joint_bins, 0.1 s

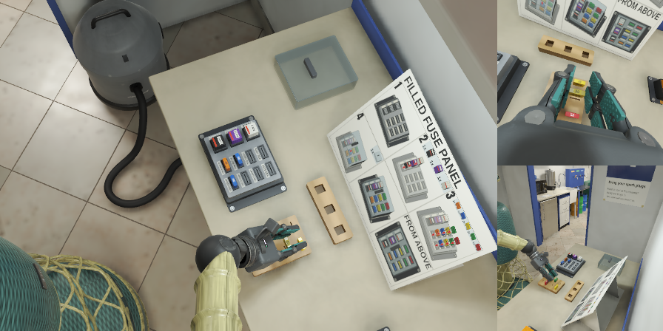R joints 144 36 33 130 54 51 109, 724 -187 102, 74 -6 -67, -8 -100 0, 28. Torso joints 536. Camera 495 -358 1297, 18 29 -94, 88 -47 2

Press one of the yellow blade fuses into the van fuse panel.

128 122 133 126 134 130 130 0 128
